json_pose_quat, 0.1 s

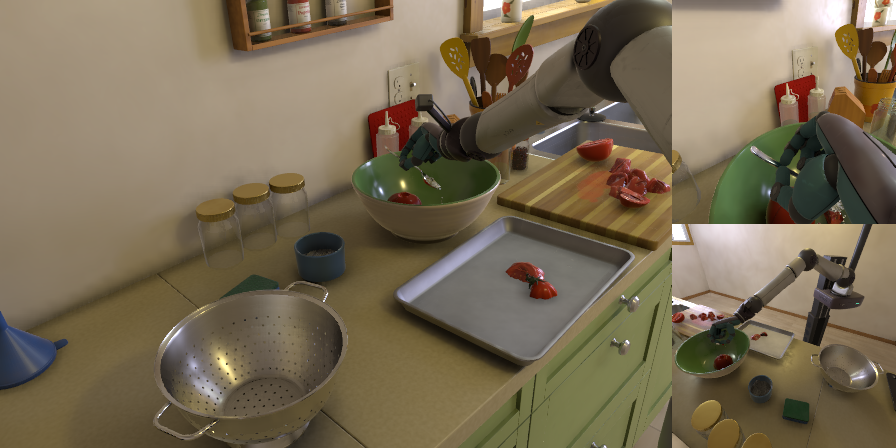R 316 -795 165, 67 -31 -68, -19 -95 25, 0, tips 18 36 106, 19 52 108, 6 44 67, -10 42 59, -22 41 54. Camera 351 234 567, 9 -88 -46, -100 -6 -8
{"arm": {"position": [0.316, -0.795, 0.165], "rotation": [0.151, 0.916, -0.040, 0.370], "gripper": 0.000, "thumb": [0.018, 0.036, 0.106], "index": [0.019, 0.052, 0.108], "middle": [0.006, 0.044, 0.067], "ring": [-0.010, 0.042, 0.059], "little": [-0.022, 0.041, 0.054]}}

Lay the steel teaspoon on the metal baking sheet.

{"arm": {"position": [0.306, -0.796, 0.173], "rotation": [0.140, 0.875, -0.058, 0.459], "thumb": [0.018, 0.040, 0.104], "index": [0.020, 0.048, 0.105]}}
